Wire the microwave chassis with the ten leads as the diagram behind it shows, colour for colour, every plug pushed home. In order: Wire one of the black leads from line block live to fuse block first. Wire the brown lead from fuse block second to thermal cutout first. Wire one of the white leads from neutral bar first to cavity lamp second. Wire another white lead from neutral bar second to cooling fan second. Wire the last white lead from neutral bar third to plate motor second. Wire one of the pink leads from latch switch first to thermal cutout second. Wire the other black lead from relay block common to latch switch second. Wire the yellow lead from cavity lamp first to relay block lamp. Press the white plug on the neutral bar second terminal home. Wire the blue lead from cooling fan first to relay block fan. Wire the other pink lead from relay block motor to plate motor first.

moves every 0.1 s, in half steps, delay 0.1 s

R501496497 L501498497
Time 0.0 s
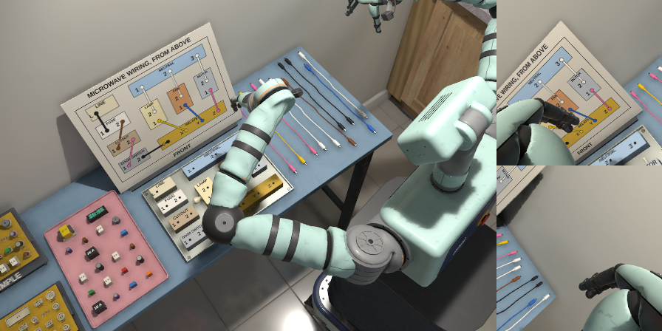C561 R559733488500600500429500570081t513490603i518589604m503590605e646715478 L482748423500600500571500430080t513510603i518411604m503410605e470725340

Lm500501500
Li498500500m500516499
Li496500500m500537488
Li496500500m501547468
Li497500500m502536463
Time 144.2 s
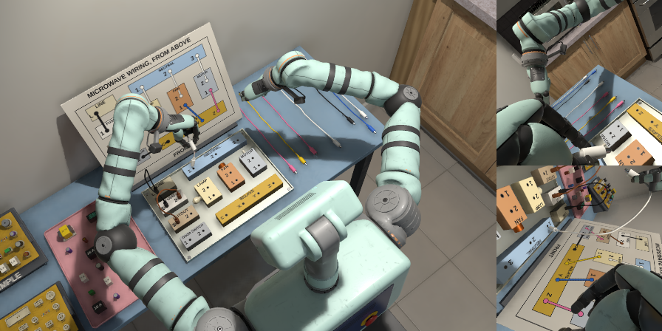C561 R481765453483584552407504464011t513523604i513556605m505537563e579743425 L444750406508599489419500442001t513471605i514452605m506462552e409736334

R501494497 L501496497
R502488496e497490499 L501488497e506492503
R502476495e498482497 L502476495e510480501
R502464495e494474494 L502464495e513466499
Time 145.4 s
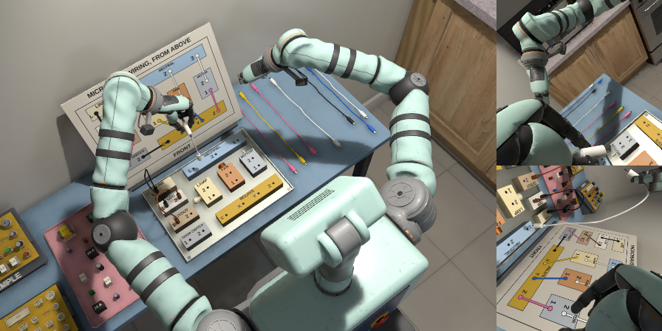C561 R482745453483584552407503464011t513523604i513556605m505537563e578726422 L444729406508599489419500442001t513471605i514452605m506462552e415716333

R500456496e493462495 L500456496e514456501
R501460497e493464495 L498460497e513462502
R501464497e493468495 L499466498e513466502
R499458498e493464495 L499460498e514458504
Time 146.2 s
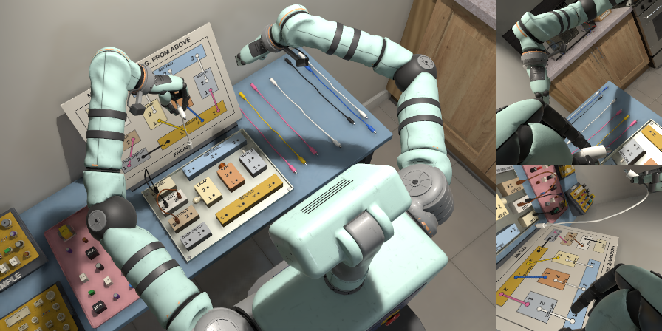C561 R482727453483584552407503464011t513523604i513556605m505537563e577708419 L444711406508599489419500442001t513471605i514452605m506462552e420697332

R499456498e491460496 L499456498e511458503
R499458498e494462497 L499458498500500500500e509458504
R501464497e496466498 L501464497e508462502
R501472497e496474498 L500472496e505472502
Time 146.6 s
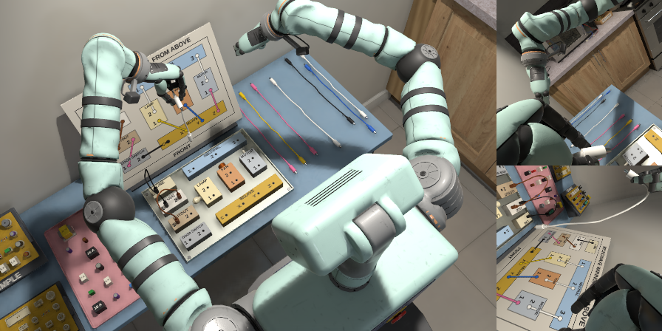C561 R481718453483584552407504464011t513523604i513556605m505537563e576699419 L444702406508599489419500442001t513471605i514452605m506462552e422688333

R500484496e495486498 L500484496e505484502
Le504496502
Lt502488496i501510496
hold
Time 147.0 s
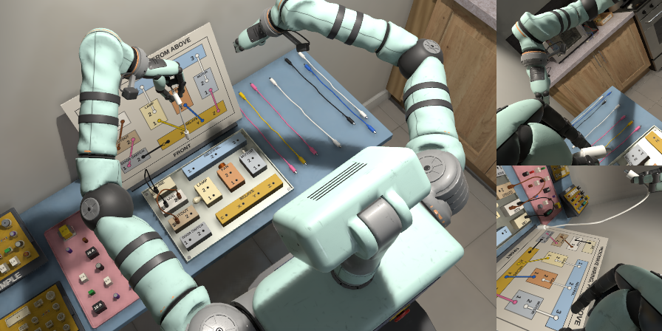C561 R481716453483584552407504464011t513523604i513556605m505537563e576695418 L444700406508599489419500442001t513471605i514452605m506462552e422684332

hold
hold
hold
B500496500
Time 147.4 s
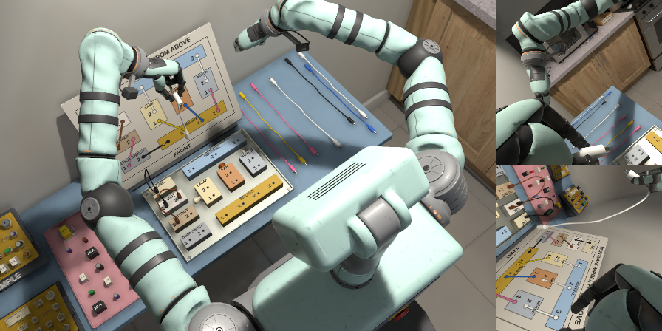C561 R481716453483584552407504464011t513523604i513556605m505537563e576695418 L444700406508599489419500442001t513471604i513452605m506462552e422684332

B500488500
B501479500
B502470500
L516496507498500501500 B502463501
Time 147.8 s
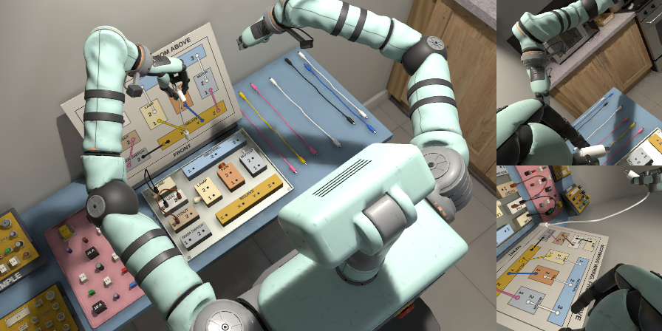C561 R485715456484584552407504464011t513523604i513556605m505537563e580695421 L447700409508599489419500442001t513471604i513452605m506462552e426684335

L513496507 B502456501
B502449500
B502444500
B502440501
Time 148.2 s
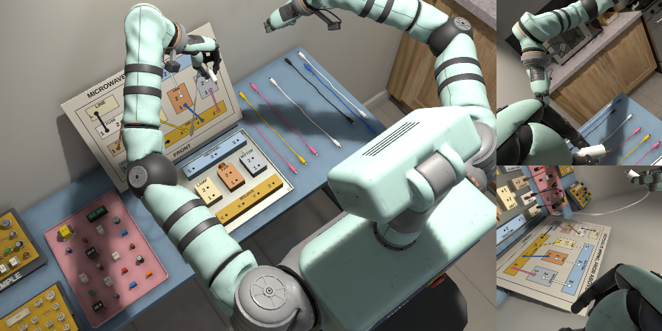C561 R503716470483584552407504464011t513523604i513556605m505537563e595695433 L465700422508599488419500442001t513471604i513452605m506462552e441684347

B502436501
Lt501489496 B503434500
B503433500
B503433500
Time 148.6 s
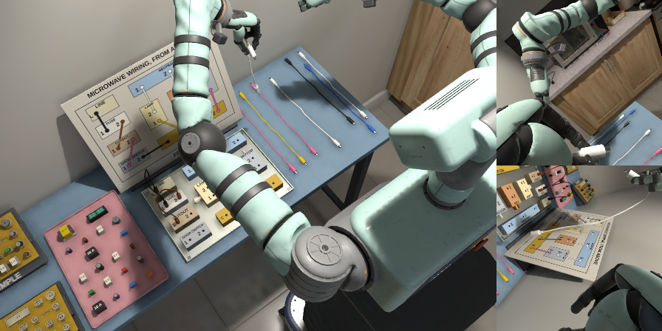C561 R525715487483584552407504464011t513523604i513556605m505537563e617695450 L487700439508599489419500441001t513471604i513452605m506462552e463684364

B503434501
B502436501
B502440500
B502445500
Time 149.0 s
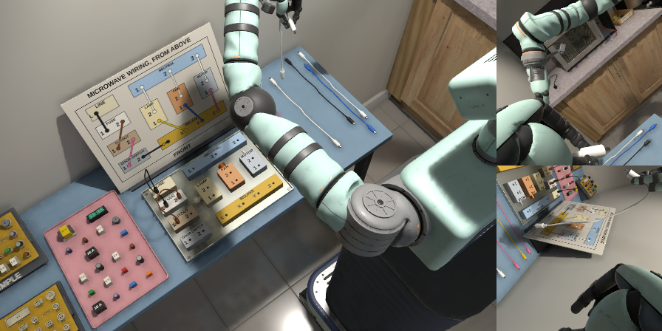C561 R549716505483584551407503464011t513523604i513556605m505537563e640695468 L511700458508599488419499441001t513471604i513452605m506462552e487684382

R496494493 B502450501
B502456501
Lt500489497i502511496 B502464500
B501472500
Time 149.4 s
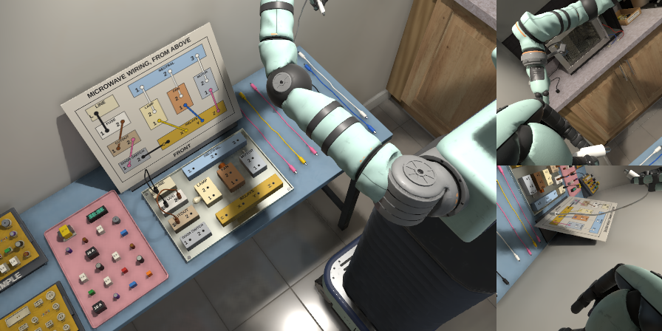C561 R565715518483584551407503463011t513523604i513556605m505537563e658695482 L528700471508599488419499441001t513471604i513452605m506462552e504684395

B501480500
B501489500
hold
hold
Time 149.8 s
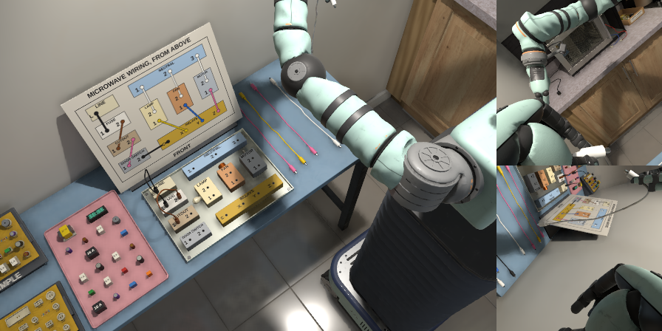C561 R571715523483584551407503463011t513523604i513556605m505537563e665695488 L534700475508599488419499441001t512471604i514452605m506462552e511684401

hold
hold
hold
hold
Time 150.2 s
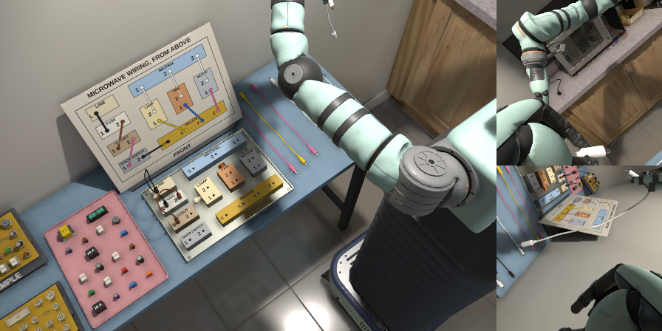C561 R570715522483584552407504463011t513523604i513556605m505537563e665695488 L532700474508599489419500441001t512471604i514452605m506462552e512684401

R503502498 L503502498
R500510496e494516501 L500510496e502514503
R497520495e494530501 L496522493e503526505
R497532495e494540501 L497534495e500540504
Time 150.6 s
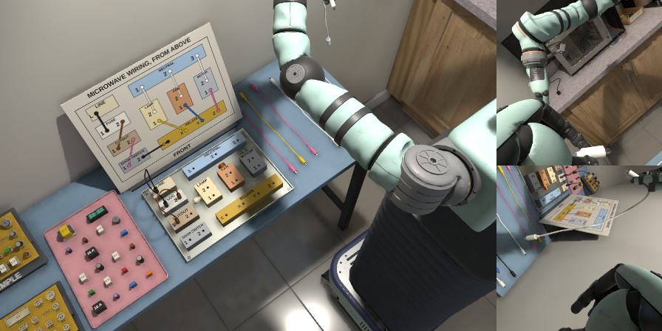C561 R571719523483584551407504463011t513523604i513556605m505537563e665698488 L533703475508599488419499441001t512471604i514452605m506462552e511688401

R498538497e497542502 L498538497e500542504
R499542498e497544502 L501542497e498544504
R502536499e495542503 L501538497e498540504
R501528497e496536505 L501530497e498536505
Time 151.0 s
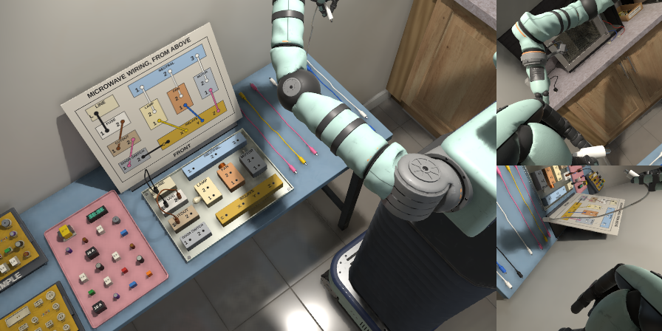C561 R570727523483584551407504463011t513523604i513556605m505537563e665706488 L533712475508599488419500441001t512471604i514452605m506462552e511695401

R500530496e496538505 L502530495e498538505
R500532496e496540505 L500532496e498538505
R501530497e496538505 L498530497e498536505
R501532497e496538505 L500532496499500498500e497536506
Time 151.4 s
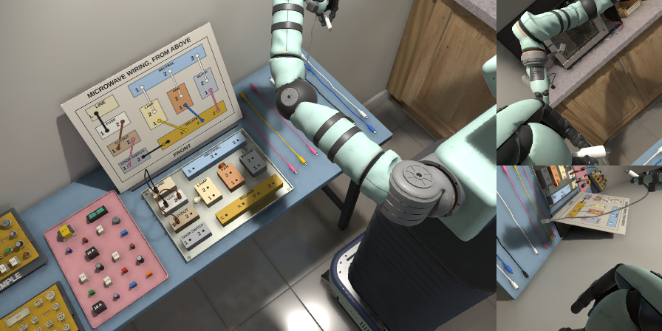C561 R570735523483584552407504463011t513523604i513556605m505537563e665714489 L533720475508599488419500441001t512471604i514452605m506462552e510704402

R500532496e496536505 L501532497e496536505
R498532497e494536506 L501532497e496538505
R501532497e494538506 L501532497e494538506
R501536497e497540506 L500536496e493542504
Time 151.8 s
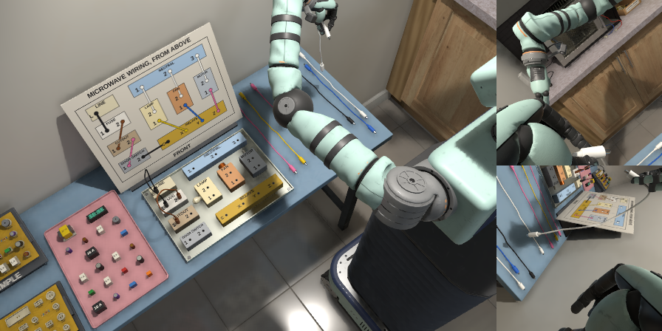C561 R570743523483584552407504463011t513523604i513556605m505537563e666722490 L533728475508599488419500441001t512471604i514452605m506462552e508713402

R501532497e495538507 L500532496e493540504
R501530497e495538507 L500532496e491538505
R501534497499500498500e495540507 L501534497e491540505
R501534497e496540509 L501534497e492540507
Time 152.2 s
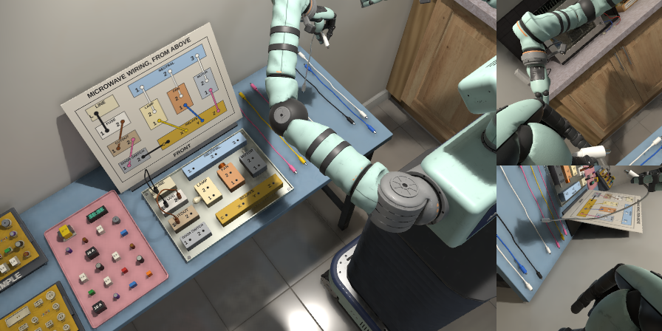C561 R570752523483584551407504463011t513523604i513556605m505537563e666731492 L532736475508599488419500441001t512471604i514452605m506462552e506722403

R498534497e498540508 L500536496e490542506
R500534496e498540508 L500536496e489542504
R501534497e500540509 L501534497e490540506
R500534496e499542510 L502532495e488540507
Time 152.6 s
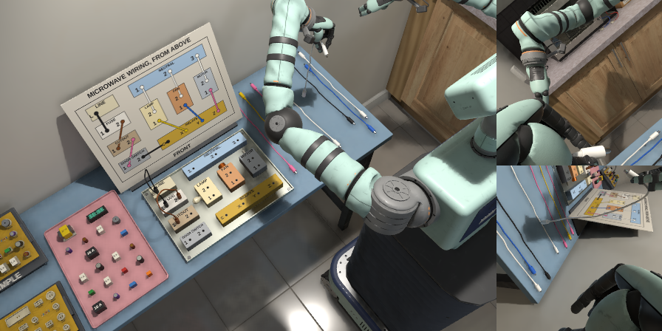C561 R570760523484584551407504464011t513523604i513556605m505537563e666739493 L532745475508599488419500441001t512471604i514452605m506462552e503731403

R500528496501500502500e499540510 L502528495e487538505
R501518497e499532510 L502520495e490528506
R502506496e497518506 L502508495e493514504
L502498495
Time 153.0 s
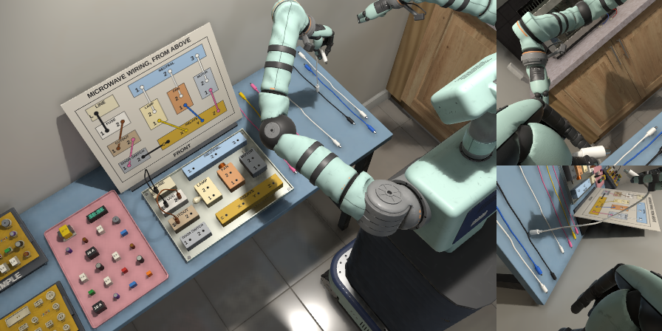C561 R570766523483584551407504463011t513523604i513556605m505537563e667747495 L533751475508599488419500441001t512471604i514452605m506462552e499739404

R502496495
hold
Lt502489496
L499500498501500502500
